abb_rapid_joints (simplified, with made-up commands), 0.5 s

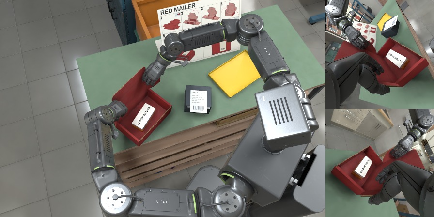R joints 94 42 -101 92 112 -47 -52, 558 -103 178, 21 -2 -98, 4 100 -1, 41, tips 10 -1 104, 17 52 105, 3 52 105, -10 53 102, -22 70 92. L joints 91 40 -98 83 120 -55 -68, 574 113 176, 20 -1 -98, 11 99 1, 35, tips 10 -4 104, 17 -50 105, 4 -52 105, -10 -54 103, -21 -73 92. Torso joints 805. Base. Camera 165 423 1246, 24 -37 -90, -81 -58 2
T_ROB_R: MoveAbsJ [94.1,42.4,-101.1,92.0,111.8,-47.4,-51.6], v10, fine, tool0;
T_ROB_R: g_MoveTo 40.5;
T_ROB_R: Set_thumb [9.9,-1.3,104.2];
T_ROB_R: Set_index [17.3,51.5,105.4];
T_ROB_R: Set_middle [3.5,52.1,105.4];
T_ROB_R: Set_ring [-10.0,52.8,102.0];
T_ROB_R: Set_little [-21.6,70.4,91.9];
T_ROB_L: MoveAbsJ [91.5,40.0,-97.8,82.8,119.7,-54.9,-67.9], v10, fine, tool0;
T_ROB_L: g_MoveTo 34.6;
T_ROB_L: Set_thumb [10.0,-4.0,104.0];
T_ROB_L: Set_index [17.3,-50.1,105.4];
T_ROB_L: Set_middle [3.6,-52.3,105.3];
T_ROB_L: Set_ring [-10.1,-53.9,102.6];
T_ROB_L: Set_little [-21.4,-72.9,91.7];
Set_torso [804.8];
Set_base [0.0,0.0,0.0];

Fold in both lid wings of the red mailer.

T_ROB_R: MoveAbsJ [95.3,42.1,-102.9,94.9,107.4,-43.1,-42.0], v30, fine, tool0;
T_ROB_R: g_MoveTo 31.2;
T_ROB_R: Set_thumb [12.4,-0.3,104.5];
T_ROB_R: Set_index [17.3,41.9,105.5];
T_ROB_R: Set_middle [3.5,44.1,105.5];
T_ROB_R: Set_ring [-10.6,43.4,102.1];
T_ROB_R: Set_little [-23.0,71.4,91.8];
T_ROB_L: MoveAbsJ [92.2,40.7,-99.1,86.8,116.5,-49.7,-59.7], v40, fine, tool0;
T_ROB_L: g_MoveTo 25.1;
T_ROB_L: Set_thumb [12.5,-5.2,104.7];
T_ROB_L: Set_index [17.3,-42.2,105.5];
T_ROB_L: Set_middle [3.6,-42.8,105.4];
T_ROB_L: Set_ring [-10.0,-42.6,101.7];
T_ROB_L: Set_little [-22.8,-74.7,91.7];
Set_base [0.0,0.2,0.0];
